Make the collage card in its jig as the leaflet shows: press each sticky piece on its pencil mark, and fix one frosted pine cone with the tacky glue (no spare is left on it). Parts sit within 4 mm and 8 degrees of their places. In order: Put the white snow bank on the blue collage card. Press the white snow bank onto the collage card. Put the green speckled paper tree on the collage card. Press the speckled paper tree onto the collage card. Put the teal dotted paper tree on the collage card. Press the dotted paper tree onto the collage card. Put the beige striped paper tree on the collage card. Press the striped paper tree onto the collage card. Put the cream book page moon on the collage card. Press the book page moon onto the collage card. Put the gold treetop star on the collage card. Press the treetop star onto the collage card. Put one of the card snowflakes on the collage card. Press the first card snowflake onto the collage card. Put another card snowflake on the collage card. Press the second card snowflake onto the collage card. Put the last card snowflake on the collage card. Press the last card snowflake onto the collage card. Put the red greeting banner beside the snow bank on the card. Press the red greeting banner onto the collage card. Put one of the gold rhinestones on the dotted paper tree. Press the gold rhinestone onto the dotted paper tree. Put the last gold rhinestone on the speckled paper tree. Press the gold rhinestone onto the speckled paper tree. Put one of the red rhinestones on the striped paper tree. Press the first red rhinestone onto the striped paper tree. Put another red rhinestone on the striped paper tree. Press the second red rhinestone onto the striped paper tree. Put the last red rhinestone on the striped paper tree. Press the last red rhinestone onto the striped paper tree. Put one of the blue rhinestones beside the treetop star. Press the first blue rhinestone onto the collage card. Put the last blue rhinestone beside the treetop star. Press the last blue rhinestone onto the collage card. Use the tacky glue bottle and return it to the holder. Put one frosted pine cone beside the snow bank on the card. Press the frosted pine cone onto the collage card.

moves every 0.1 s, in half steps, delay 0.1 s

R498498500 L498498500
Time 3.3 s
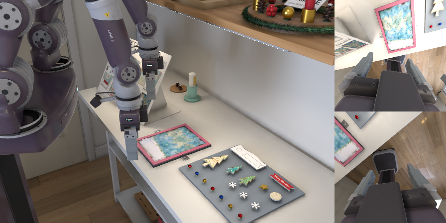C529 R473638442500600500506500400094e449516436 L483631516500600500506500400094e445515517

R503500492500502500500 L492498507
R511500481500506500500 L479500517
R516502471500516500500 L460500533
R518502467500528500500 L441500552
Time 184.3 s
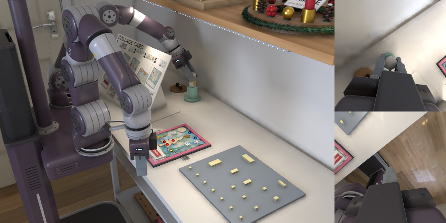C529 R477655435500600500506500400000e441560479 L528657602553583484472500404031e439579588

hold
hold
L499486502
L499472502
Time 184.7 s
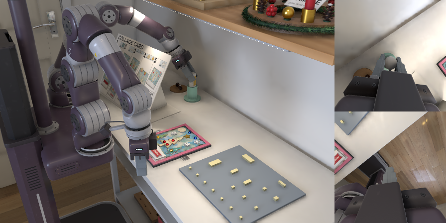C529 R477655435500600500506500400000e441560479 L528657602554583485472500404031e438579588

L497460501
L497450498
L500436491500504500500
L504432480501508498500
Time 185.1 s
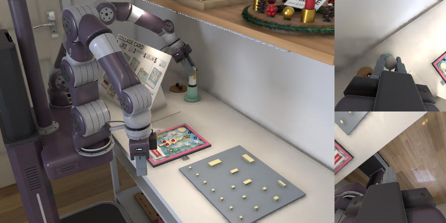C529 R477655435500600500506500400000e441560479 L528648601554583485472500404031e436576587

L511456451503516495500
L517486427507524492500
L520504415508530493500
L521508413512530495500
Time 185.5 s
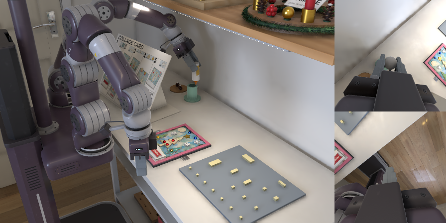C529 R477655435500600500506500400000e441560479 L531641590554582480459505409031e435574583

L522508416515532497500
L521508418516532500500
L521506418516534500500
L518506418516534500500
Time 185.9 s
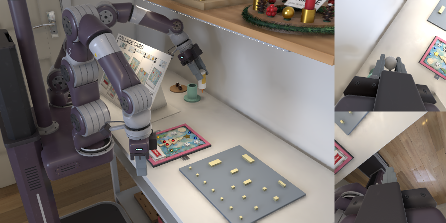C529 R477655435500600500506500400000e441560479 L536643572550584477439515422031e440576577

L515504419516532500500
L512504417519532499500
L505506416519530499500
L501506416516526500500
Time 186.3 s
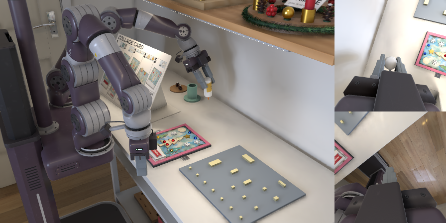C529 R477655435500600500506500400000e441560479 L539645554544587478423524442031e445580569

L491504417512520500500
L478506419509512500500
L461506426503500502500
L448502432498492503500
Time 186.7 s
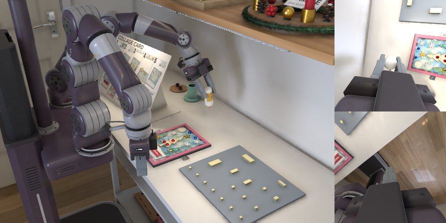C529 R477655435500600500506500400000e441560479 L537647536541589480416528453031e446582560

L435502443494486503500
L428504453490480501500
L421504461488478500500
L418504466487480502500
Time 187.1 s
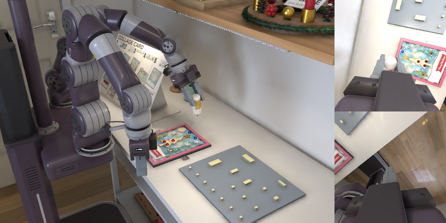C529 R477655435500600500506500400000e441560479 L523648525542588481422525442031e437575555

L416504470486480501500
L416506474485480503500
L416506474485482503500
L416504474483482502500
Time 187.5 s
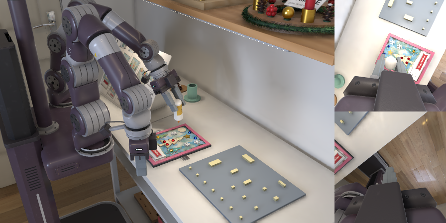C529 R477655435500600500506500400000e441560479 L506649518545587478432518429031e424568554

L416504474482484504500
L416506474484484505500
L420504476484486505500
L428506478484488505500
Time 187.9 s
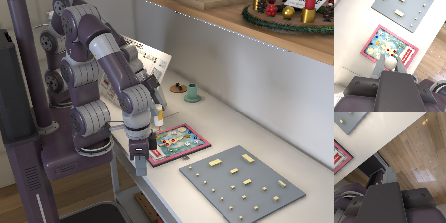C529 R477655435500600500506500400000e441560479 L488650512547584473441507420031e412564556

L447508484489492503500
L466512490494496503500
L484508496
hold
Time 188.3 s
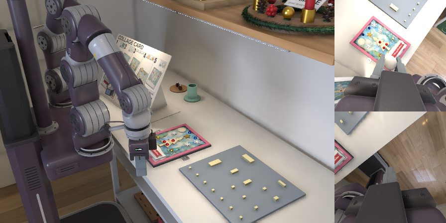C529 R477655435500600500506500400000e441560479 L478652509547583470445500416031e405562557

hold
hold
hold
hold
L501498503
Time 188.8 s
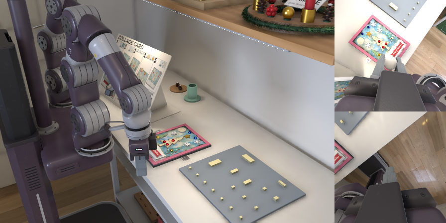C529 R477655435500600500506500400000e441560479 L478652509546583469445500417031e405562557

hold
hold
hold
L501506498
L500514496
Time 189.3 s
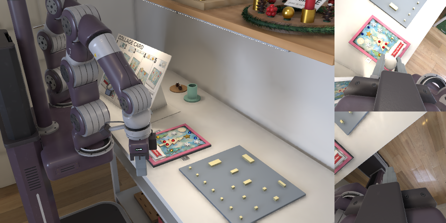C529 R477655435500600500506500400000e441560479 L478653509546583469445500417031e405562557

L500518496
L501516498
L500512500
L499508502
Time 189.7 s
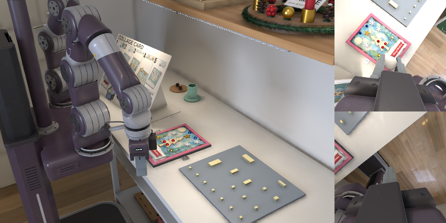C529 R477655434500600500506500400000e441560479 L479656508546583469445500417031e408563556

hold
L499502502
hold
hold
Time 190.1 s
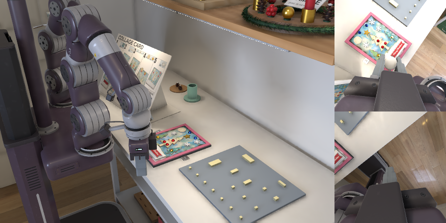C529 R477655435500600500506500400000e441560479 L479658508546583469445500417031e408564555

hold
L499486502500502500500
L504474505
L525468512505504498500
L549470518511508497500
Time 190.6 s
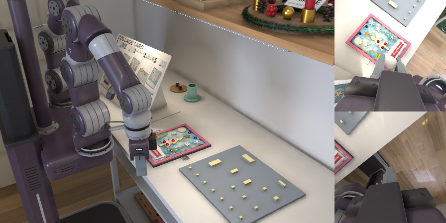C529 R477655435500600500506500400000e441560479 L479655508546583469444500417031e408563556

L567476523514512496500
L577480527514512496500
L578484528515514497500
L579488530515516497500
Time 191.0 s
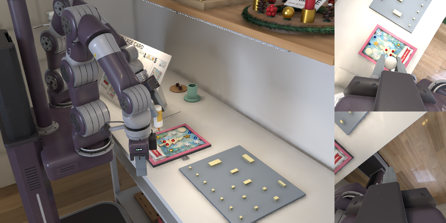C529 R477655434500600500506500400000e441560479 L492650512546585473438508422031e414564555

L579490530515516497500
L579492530515518497500
L579492530515518497500
L578492532514518496500
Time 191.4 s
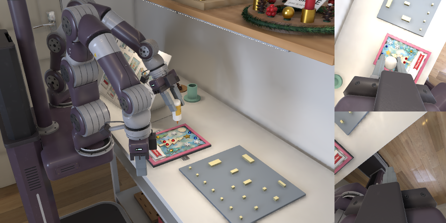C529 R477655435500600500506500400000e441560479 L509648518543587477429517432031e425569554

L577492534513520498500
L574492539511520497500
L571492546509518496500
L565492552507516495500
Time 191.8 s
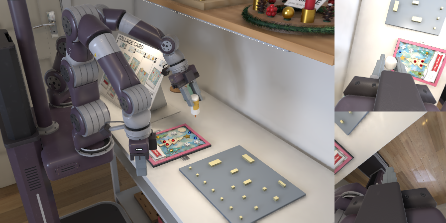C529 R477655435500600500506500400000e441560479 L525647525540589479420524445031e438576555

L555492562503512495500
L543492572498506495500
L527492579494494494500
L513492580491486495500
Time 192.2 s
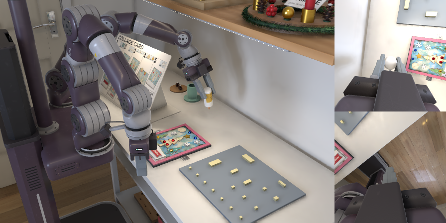C529 R477655435500600500506500400000e441560479 L538645538541589478416527453031e446582560

L502490583488478498500
L492490585485472498500
L487490585482470499500
L484490583482468499500
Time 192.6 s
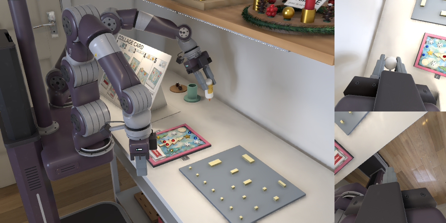C529 R477655435500600500506500400000e441560479 L539644555546586476424524439031e445580569

L479492582482468499500
L477490583483468497500
L475490582485468498500
L475488582486470501500
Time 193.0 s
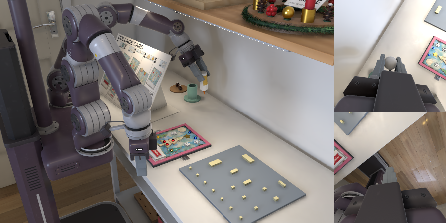C529 R477655435500600500506500400000e441560478 L536642573552582476441515421031e439577576

L475490582486470504500
L475490582488470505500
L477492579492474507500
L479494571495478509500
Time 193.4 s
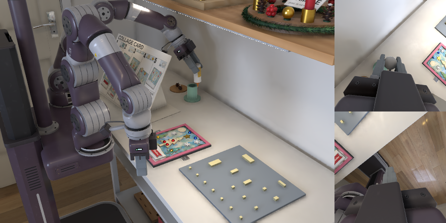C529 R477655435500600500506500400000e441560478 L531641590556581480460505408031e435575582

L485504551496484507500
L490510531497490505500
L495508513
L498500503
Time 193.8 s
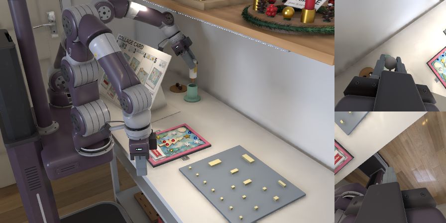C529 R477655435500600500506500400000e441560479 L528641602554583484471500404031e435575587

hold
hold
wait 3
L497498498
hold
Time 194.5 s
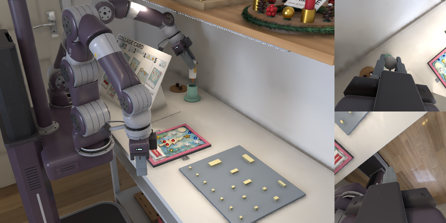C529 R477655435500600500506500400000e441560479 L528642602554583484472500404031e435575587

hold
hold
L497506501
L497516501
L497526501
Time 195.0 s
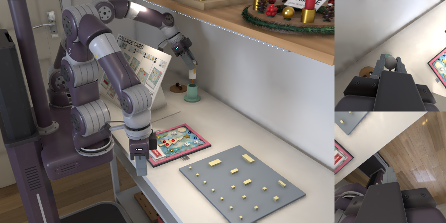C529 R477655435500600500506500400000e441560479 L528643602554583484472500404031e435575587

L497530501
L497530501
L497524501
L497518498
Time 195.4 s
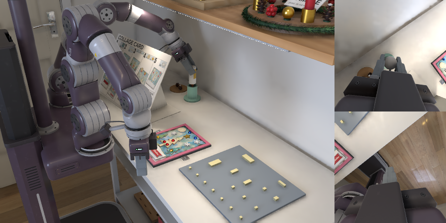C529 R477655435500600500506500400000e441560479 L528649602554583484472500404031e436577587

L497514498
L498510499
L499506502
hold
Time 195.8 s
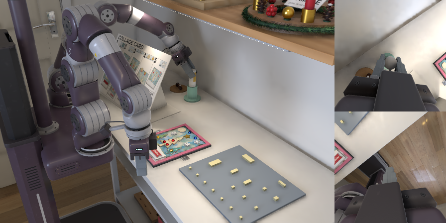C529 R477655435500600500506500400000e441560479 L528652602553583484472500404031e437578587

hold
hold
L498508499
L498516499
L497518501
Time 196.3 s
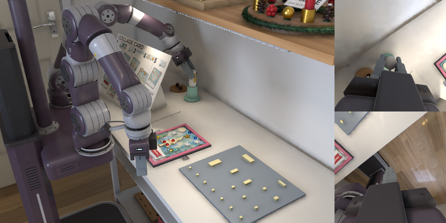C529 R477655435500600500506500400000e441560479 L528654602554583484472500404031e437578588

L497512501
L497506501
L498500499500500500521
hold
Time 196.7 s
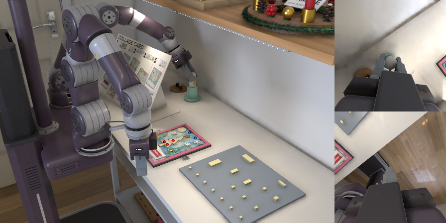C529 R477655435500600500506500400000e441560479 L528657602553583484472500404034e438580588

L497498501
hold
hold
hold
L490486501
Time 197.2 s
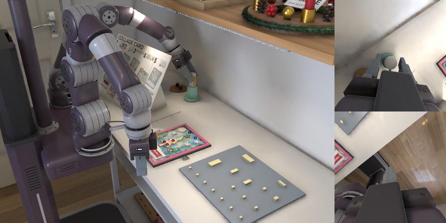C529 R477655435500600500506500400000e441560479 L528657602553583484472500404052e438580588

L481470505500498500500
L466448511
L457440515503498502500
L459468528514506508500
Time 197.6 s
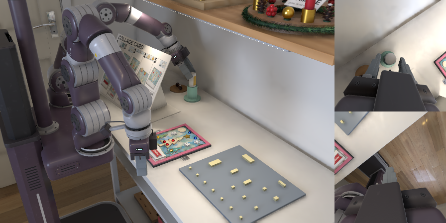C529 R477655435500600500506500400000e441560479 L524651603554583484473500404052e434576587

L468506537522514514500
L479530541524520515500
L486536538523522517479
L488538534522524519500
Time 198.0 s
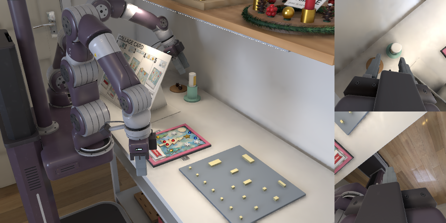C529 R477655435500600500506500400000e441560479 L518650610546588491464509407052e432574588

L488538530522524519500
L488540530522524519500
L488540530519524520500
L489544533517526519500
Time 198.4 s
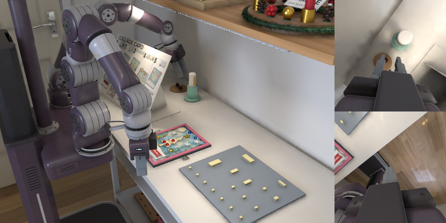C529 R477655435500600500506500400000e441560479 L515658616533594498447517417031e437579591

L490546535515524518500
L491542525509514512500
L495534513
L495520504
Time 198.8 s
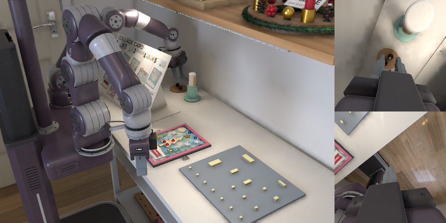C529 R477655435500600500506500400000e441560479 L514667623521598503432517428031e443586594

L496504503501498498500
L497498501
hold
L498500499
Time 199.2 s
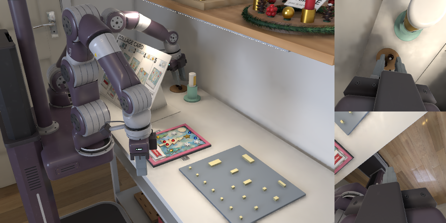C529 R477655435500600500506500400000e441560479 L513670624521598504433518428031e444587594

L499508502
L498520503
L498528503
L497528501
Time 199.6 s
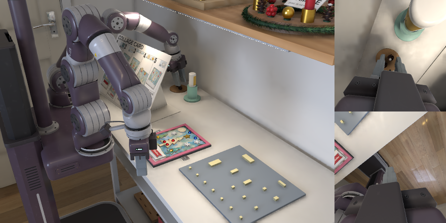C529 R477655435500600500506500400000e441560479 L514672624521598504433518428031e444588595

L497524501
L497518501500500500500
L497510501
L498504499
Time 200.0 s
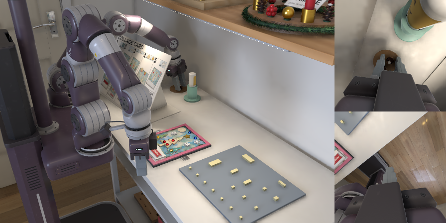C529 R477655435500600500506500400000e441560479 L513678624521598504433517428031e446590595

hold
hold
L497498501500500500497
hold
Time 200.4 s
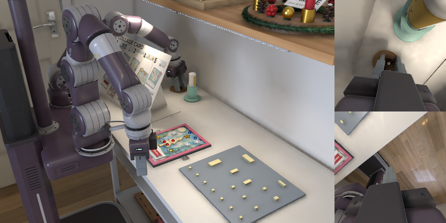C529 R477655435500600500506500400000e441560479 L513679624521598504433517428031e446590595

hold
L500498500500500500497
hold
L498498499500500500497
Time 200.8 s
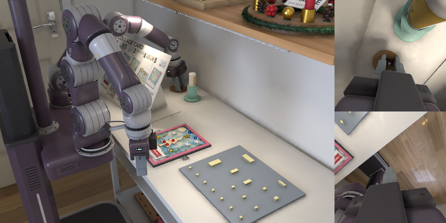C529 R477655435500600500506500400000e441560479 L514679624521598504433517428025e446591596

hold
L497498501500500500497
hold
hold
L498498499
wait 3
L497484501
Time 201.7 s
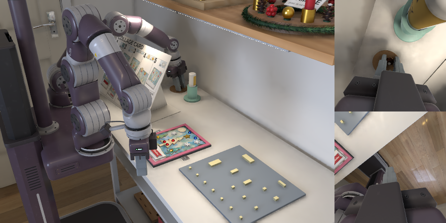C529 R477655435500600500506500400000e441560479 L513679624521598504433517428023e446591596

L497468501
L497446498
L498430492501500498500
L495426472501500494500
